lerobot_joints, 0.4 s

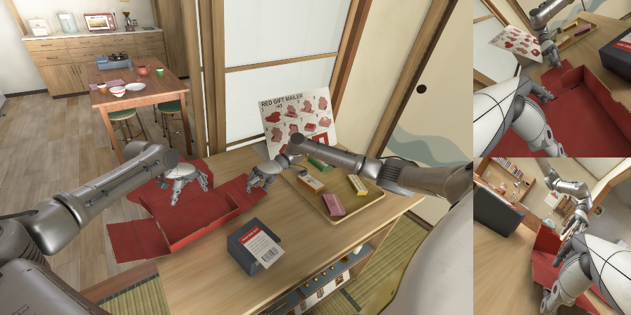R joints 31 42 -30 86 114 -62 -74, 609 -159 24, 4 51 -86, 6 86 51, 24, tips 15 22 122, 17 78 123, 7 47 80, -11 44 71. L joints 67 46 -71 96 93 -50 -26, 657 78 105, 0 2 -100, -15 99 2, 102, tips 9 8 134, 26 -109 136, 7 -111 135, -11 -44 71. Torso joints 706. Base. Camera 130 242 667, 66 -44 -60, -55 -84 1
{"right_j1.pos": 30.8, "right_j2.pos": 42.2, "right_j3.pos": -30.4, "right_j4.pos": 85.6, "right_j5.pos": 114.0, "right_j6.pos": -62.2, "right_j7.pos": -73.6, "right_grip.pos": 23, "right_thumb_x.pos": 15.0, "right_thumb_y.pos": 22.1, "right_thumb_z.pos": 122.5, "right_index_x.pos": 17.3, "right_index_y.pos": 78.1, "right_index_z.pos": 123.2, "right_middle_x.pos": 7.1, "right_middle_y.pos": 46.9, "right_middle_z.pos": 79.7, "right_ring_x.pos": -10.7, "right_ring_y.pos": 43.7, "right_ring_z.pos": 71.1, "left_j1.pos": 66.7, "left_j2.pos": 46.4, "left_j3.pos": -70.6, "left_j4.pos": 95.8, "left_j5.pos": 93.0, "left_j6.pos": -50.1, "left_j7.pos": -25.9, "left_grip.pos": 98, "left_thumb_x.pos": 9.0, "left_thumb_y.pos": 8.4, "left_thumb_z.pos": 133.5, "left_index_x.pos": 25.8, "left_index_y.pos": -108.8, "left_index_z.pos": 136.0, "left_middle_x.pos": 7.1, "left_middle_y.pos": -110.9, "left_middle_z.pos": 135.3, "left_ring_x.pos": -10.8, "left_ring_y.pos": -43.6, "left_ring_z.pos": 70.9, "t1.pos": 705.5, "forward.pos": 0.0, "left.pos": 0.0, "turn_left.pos": 0.0}

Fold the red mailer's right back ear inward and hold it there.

{"right_j1.pos": 30.8, "right_j2.pos": 42.2, "right_j3.pos": -30.4, "right_j4.pos": 85.7, "right_j5.pos": 114.0, "right_j6.pos": -62.2, "right_j7.pos": -73.6, "right_grip.pos": 23, "right_thumb_x.pos": 14.9, "right_thumb_y.pos": 22.8, "right_thumb_z.pos": 121.8, "right_index_x.pos": 17.3, "right_index_y.pos": 78.1, "right_index_z.pos": 123.1, "right_middle_x.pos": 7.1, "right_middle_y.pos": 46.7, "right_middle_z.pos": 79.1, "right_ring_x.pos": -10.7, "right_ring_y.pos": 43.8, "right_ring_z.pos": 71.5, "left_j1.pos": 64.3, "left_j2.pos": 42.8, "left_j3.pos": -70.1, "left_j4.pos": 88.9, "left_j5.pos": 96.3, "left_j6.pos": -51.5, "left_j7.pos": -36.9, "left_grip.pos": 99, "left_thumb_x.pos": 9.1, "left_thumb_y.pos": 8.4, "left_thumb_z.pos": 133.8, "left_index_x.pos": 25.9, "left_index_y.pos": -111.0, "left_index_z.pos": 135.8, "left_middle_x.pos": 7.1, "left_middle_y.pos": -111.1, "left_middle_z.pos": 135.3, "left_ring_x.pos": -10.8, "left_ring_y.pos": -44.1, "left_ring_z.pos": 70.5, "t1.pos": 705.6, "forward.pos": -0.1, "left.pos": 0.0, "turn_left.pos": 0.0}
